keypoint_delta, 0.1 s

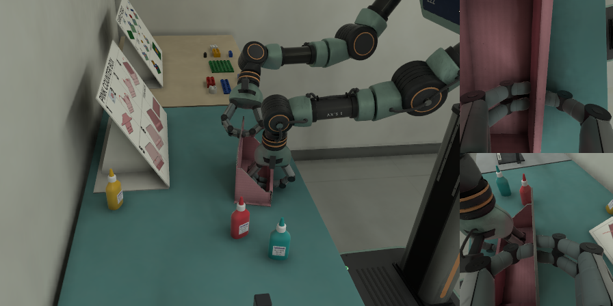R 44 548 948, -13 64 -76, -99 -4 13, 0, tips 0 -9 129, 12 5 130, -12 5 130. L 126 672 903, 2 99 14, 99 0 -10, 10, tips 0 13 128, 12 -14 130, -12 -15 129. Base. Camera 1525, 2 53 85, 100 -3 0

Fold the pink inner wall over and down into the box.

R501507501501500500501500499t500514492i500486491m500485489 L497501499490499503509499501t500484489i500513492m500511494
